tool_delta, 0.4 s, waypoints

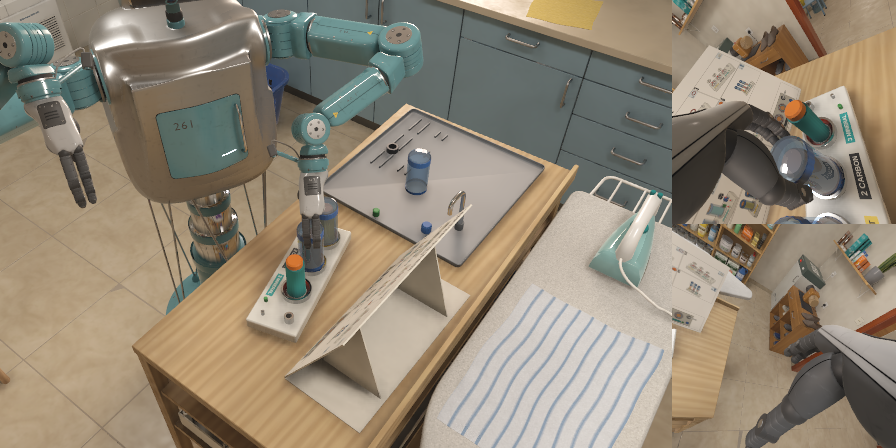R -430 699 792, 0 100 0, 43 0 -90, 96, tips 15 -12 123, 21 106 124, 4 106 125. L -60 996 949, 0 100 2, -11 -2 99, 64, tips 15 -7 124, 24 -87 126, 6 -86 126. Base. Camera 1142, 0 72 70, 100 0 0

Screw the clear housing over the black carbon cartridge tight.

R500500500 L501499500501502407501t500500500i499499500m500500500 B500500500
